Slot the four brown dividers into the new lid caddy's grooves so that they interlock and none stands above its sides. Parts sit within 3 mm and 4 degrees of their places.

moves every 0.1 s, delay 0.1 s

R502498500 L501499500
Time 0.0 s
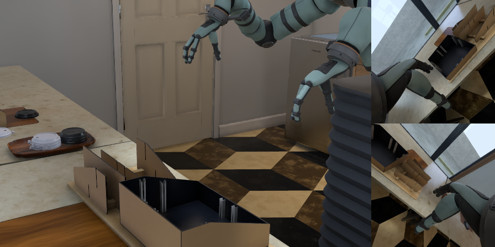C518 R513565599500600500411500454081t513490603i518589604m503590605e570554665 L567575493500600500589500546080t513510603i518411604m503410605e639582513

B502498500
B506492501
B512485502
R497501501 L498499501 B518477503
B524470503
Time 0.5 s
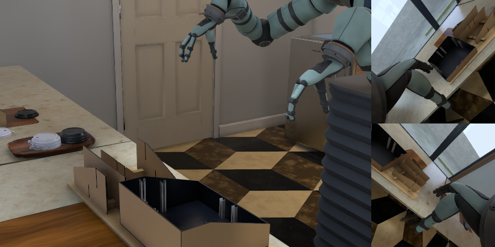C518 R509564600500600500411500454081t513490603i518589604m503590605e565554667 L563575494500600500589500546080t513510603i518411604m503410605e635582515

B529464504
B533459505
B536455505
B539451506
B541449506
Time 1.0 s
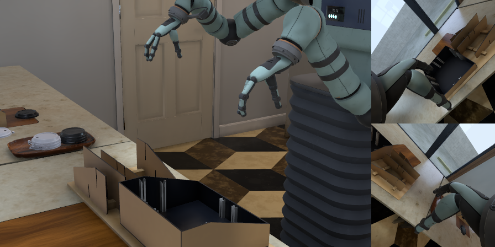C518 R485565609500600500412500453081t513490603i518589604m503590605e540554676 L540575503500600500588500547080t513510603i518411604m503410605e612582525

B542448506
B542447506
B541448506
B539451506
B536455505
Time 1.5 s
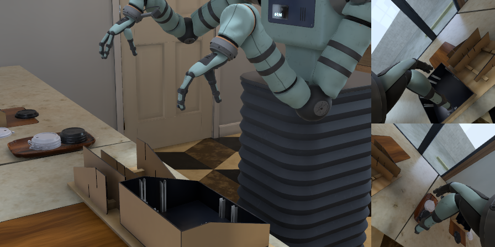C518 R447565621501600500413500450081t513490603i518589604m503590605e504554688 L505575517501600500587500550080t513510603i518411604m503410605e579582539

B533459505
B529464504
B523470503
B518477503
B512485502
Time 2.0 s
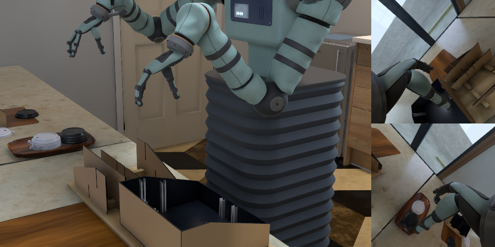C518 R423565628501600500414501449081t513490603i518589604m503590605e477554697 L482575525501600500586499551080t513510603i518411604m503410605e555582549

B506492501
hold
hold
hold
hold
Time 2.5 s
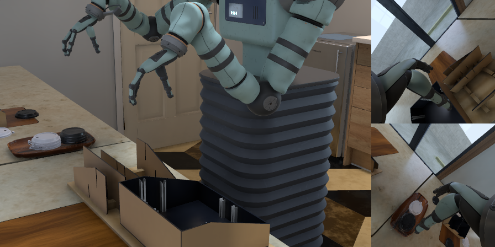C518 R420565629500600500414500449081t513490603i518589604m503590605e471554699 L480575526500600500586500551080t513510603i518411604m503410605e550582551

hold
hold
hold
hold
hold
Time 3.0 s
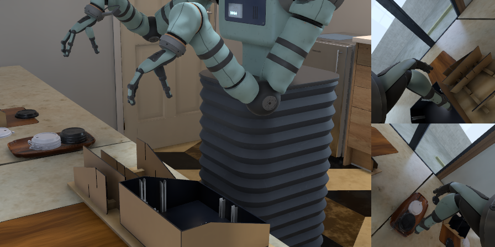C518 R419565629500600500414500449081t513490603i518589604m503590605e471554698 L479575526501600500586500551080t513510603i518411604m503410605e550582551

hold
R501501500e497489509 L501501500e503503488
R501507499e492474521 L500507500e507508469
R501513499e490469524 L501514499e509513457
R501516500e491472520 L502517499e509513454
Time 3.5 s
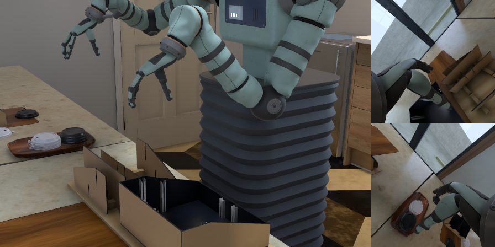C518 R420568629500600500414500449081t513490603i518589604m503590605e470549703 L479577526501600499586500551080t513510603i518411604m503410605e552583545

R501515500e492475514 L501516499e507509454
R501510500e494476510 L501511499e503506469
Re496475506 Le500503488
hold
L502497501
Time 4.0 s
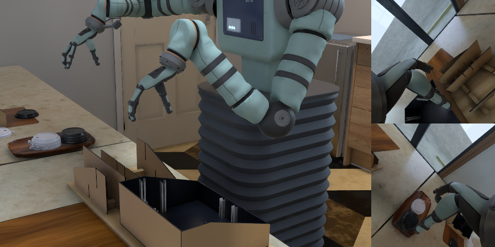C518 R419574629500600500414500449081t513490603i518589604m503590605e466535710 L479584526501600500586500551080t513510603i518411604m503410605e554588527

hold
hold
L501500499t500499500i500501500m500502500
L500500500t500493501i500507501m500507500
R502498500 Lt500489501i500512501m500512500
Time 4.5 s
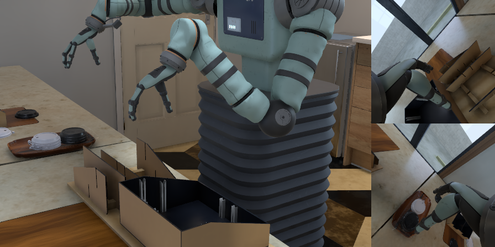C518 R419574629500600500414500449081t513490603i518589604m503590605e466534710 L479584526500600500586500551080t513510603i518411604m503411605e555588527

Lt500486501i500514501m500512500
Lt500487500i500512500m500512500
Lt500488500i500511500m500512500
Lt500488500i500511500m500512500
Lt500495500i500502500m500501500
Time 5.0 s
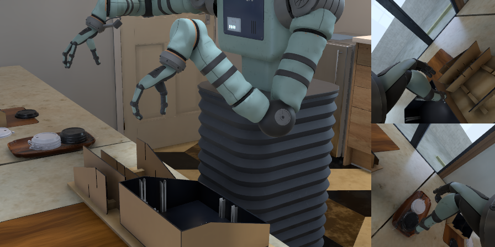C518 R420574629500600500414500449081t513490603i518589604m503590605e466534710 L479584526500600500586500551051t513493605i518429606m504428605e555588527

Lt501484498i500509499m500504499
L502498499t500498500i500503500m500504500
Lt500493499i500507499m500505499
L502498500t501483495i500513497m500509498
Lt500503500i500499500m500501500
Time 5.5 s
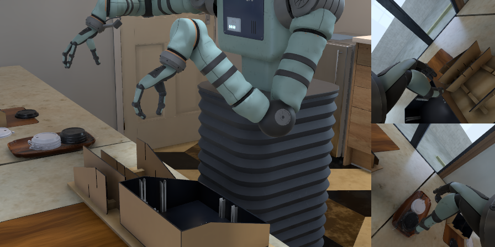C518 R420574629500600500414500449081t513490603i518589604m503590605e466534710 L479584526500600500586500551029t513480604i518440605m504437605e555588527

hold
L500499501
L493498508500501502500e496495492
L482497518500502504500e491488483
L474500527499503504500e485480476
